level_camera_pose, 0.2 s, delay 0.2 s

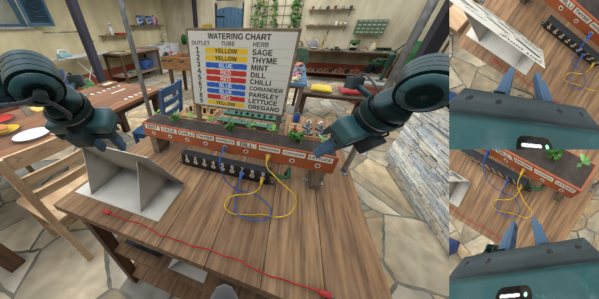R 244 248 346, -16 87 46, 92 -3 38, 30. L -283 248 366, -3 88 47, 100 1 6, 39. Base. Head 0 35. Camera 580, 0 58 82, 100 0 0
R561562337484587546592497538030 L429562341497588547600501506039 B500500500 E500500

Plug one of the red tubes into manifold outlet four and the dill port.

R560568331468589533563494577030 L420568342494590544599501512039
